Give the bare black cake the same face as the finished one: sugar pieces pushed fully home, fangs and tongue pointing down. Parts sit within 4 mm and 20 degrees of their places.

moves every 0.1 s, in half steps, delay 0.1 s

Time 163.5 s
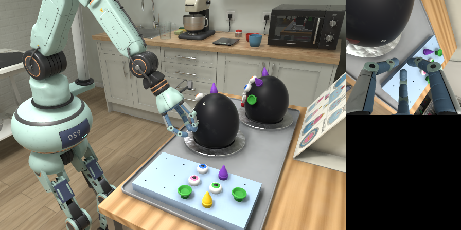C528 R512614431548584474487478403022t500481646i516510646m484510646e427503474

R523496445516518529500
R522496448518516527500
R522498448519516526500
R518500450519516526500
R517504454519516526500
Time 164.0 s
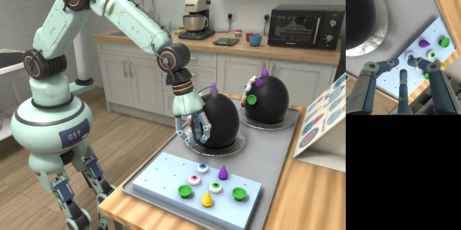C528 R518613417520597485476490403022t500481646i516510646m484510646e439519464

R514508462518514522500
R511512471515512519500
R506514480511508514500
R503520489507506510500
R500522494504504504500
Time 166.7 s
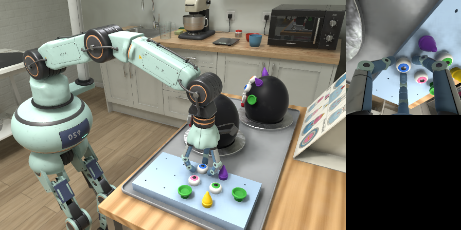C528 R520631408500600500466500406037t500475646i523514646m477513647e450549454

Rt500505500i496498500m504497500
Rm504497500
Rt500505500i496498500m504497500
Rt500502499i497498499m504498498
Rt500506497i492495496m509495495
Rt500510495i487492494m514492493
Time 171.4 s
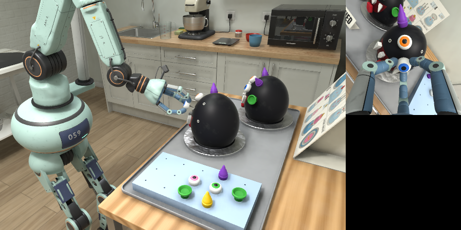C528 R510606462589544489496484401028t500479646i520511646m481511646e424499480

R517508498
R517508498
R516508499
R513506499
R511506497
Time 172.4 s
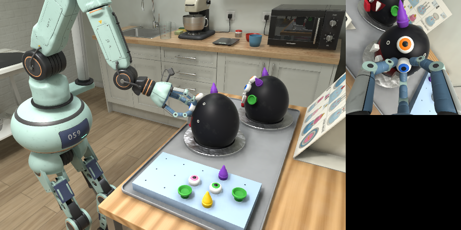C528 R514608462589544489496484401028t500479646i520511645m481511646e427502479

hold
R507504499
R501502499
R499500499
R494498500
R494498500
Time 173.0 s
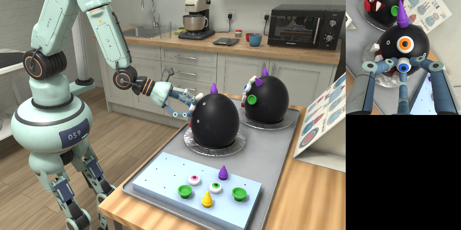C528 R514608462589544489496484401028t500479646i520511646m481511646e427501479

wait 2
Rt500505498i494496498m506496498
Rt500501500i499500500m501500500
Rt500498500i502501500m498501500
Rt500496500i503502500m497502500
Rt500496499i503502499m496502499
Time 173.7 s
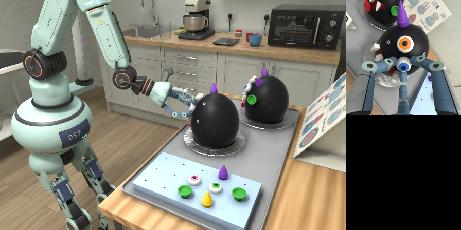C528 R514608462589544489496484401033t500476647i522513646m479512646e427501479

hold
Rt500497500i501501500m498501500
Ri501501501
R491496503m499501501
R476488504
R466482502500502506500
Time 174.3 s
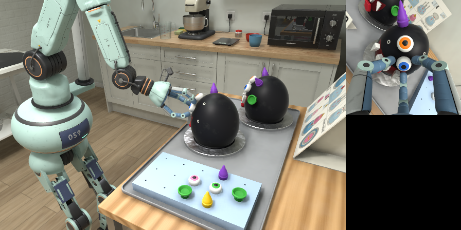C528 R512607462589544489496484401041t500472646i525514647m476514646e425499480

R462484500500506514500
R466490491498508521500
R474496478498512530500
R484502463499514534500
R495506455499514534500
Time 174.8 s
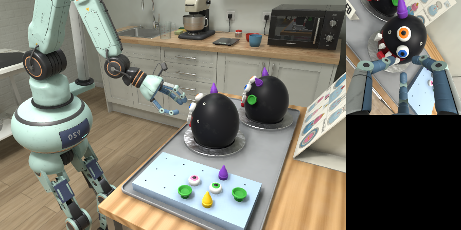C528 R503605459579559483492482402041t500472646i525514647m475514647e414492484

R504508446501514535500
R511510439503514535500
R516512430503512535500
R519514424506510536500
R519514418509510536500
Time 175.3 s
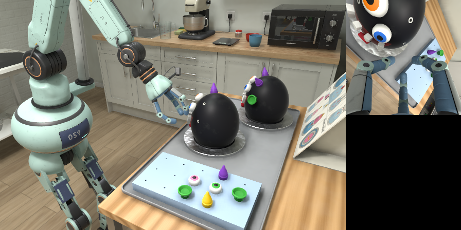C528 R505608443553582476486481403041t500472646i525514647m475514647e419496481

R520516414512508533500
R519518410512508533500
R519518407515508533500
R516516407516506532500
R515518406516504529500
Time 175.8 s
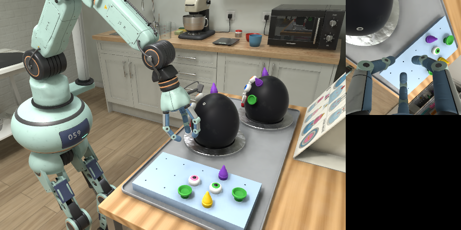C528 R510612420523596486485489402041t500472646i525514647m475514647e433513465

R512516417515504524500
R507514432512502522500
R503510448508502514500
R501506460507502510500
R499504473504502507500
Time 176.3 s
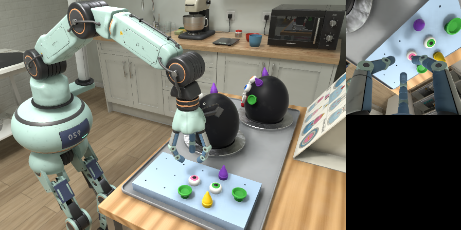C528 R511616401503600498484499401041t500472646i525514647m475514647e442536452

R499506484501500504500
R499504493500500503500
R500502497
hold
hold
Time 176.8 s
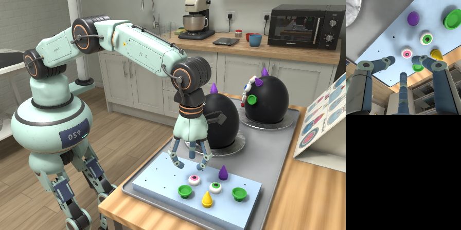C528 R511617398500600500483500401041t500472646i525514647m475514647e444541450

B501500500
B509500500
B523501500
B538502500
B549503500
B555503500
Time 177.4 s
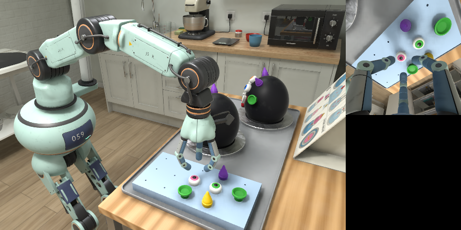C528 R521617392500600499483499401041t500472646i525514647m475514647e456541443

B554503500
B546503500
B532502500
B516501500
hold
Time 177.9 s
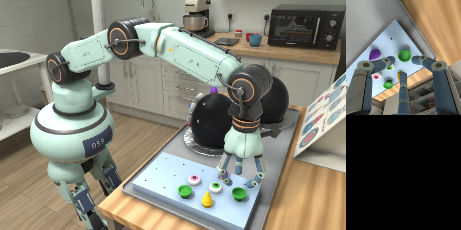C528 R543618379499600500483500401041t500472646i525514647m475514647e475541432

hold
hold
hold
hold
hold
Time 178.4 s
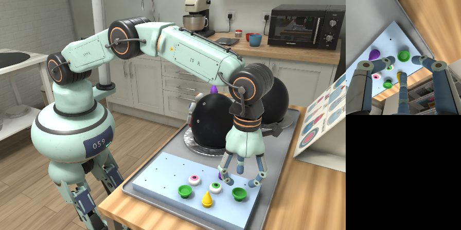C528 R542617380500600500483500401041t500472646i525514647m475514647e474541432

hold
R500516500t500497500i503501500m497501500
R499532499
R499540499i502501500
R500536500
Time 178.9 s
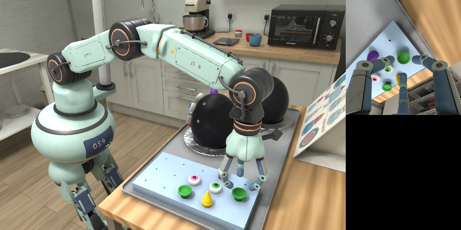C528 R541621380500600500483500401046t500469646i527515647m473515647e475543431

R500530500
R500522500
R499516501
R500508500
hold
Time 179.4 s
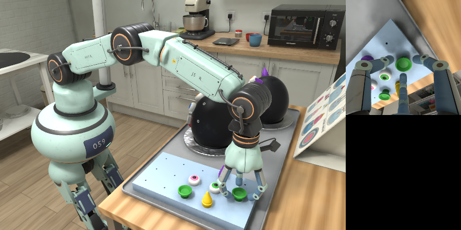C528 R541628380500600500483500401047t500469646i527515647m473515647e475545431

R500502500
hold
hold
Rt500504500i495497500m505498500
hold
